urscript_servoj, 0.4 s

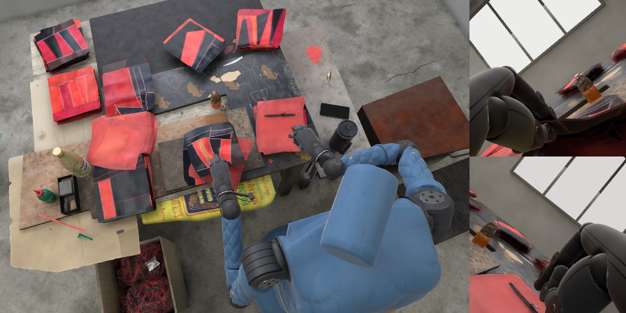R joints 60 30 -78 131 -17 -83 72, 515 -24 129, 60 15 -78, 75 21 62, 0, tips 24 44 81, 24 48 124, 6 44 75, -13 40 67. L joints -6 16 1 136 -2 -40 17, 510 272 79, 67 0 -74, -74 0 -67, 0, tips 13 -45 123, 24 -53 125, 6 -57 124, -12 -45 119. Torso joints 242. Camera 72 316 1267, 35 -8 -93, -29 -96 -2
servoj([1.0410, 0.5164, -1.3689, 2.2943, -0.2961, -1.4518, 1.2582]) # right
rq_move(255) # right
set_thumb([0.024, 0.044, 0.081]) # right
set_index([0.024, 0.048, 0.124]) # right
set_middle([0.006, 0.044, 0.075]) # right
set_ring([-0.013, 0.040, 0.067]) # right
servoj([-0.1115, 0.2725, 0.0096, 2.3733, -0.0402, -0.6933, 0.3051]) # left
rq_move(255) # left
set_thumb([0.013, -0.045, 0.123]) # left
set_index([0.024, -0.053, 0.125]) # left
set_middle([0.006, -0.057, 0.124]) # left
set_ring([-0.012, -0.045, 0.119]) # left
set_torso([0.242])

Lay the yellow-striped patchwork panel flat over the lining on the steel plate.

set_thumb([0.023, 0.044, 0.080]) # right
set_index([0.024, 0.047, 0.124]) # right
servoj([-0.1991, 0.2377, 0.0148, 2.3411, -0.0813, -0.5854, 0.3027]) # left
set_thumb([0.022, -0.080, 0.102]) # left
set_index([0.022, -0.030, 0.113]) # left
set_middle([0.006, -0.047, 0.119]) # left
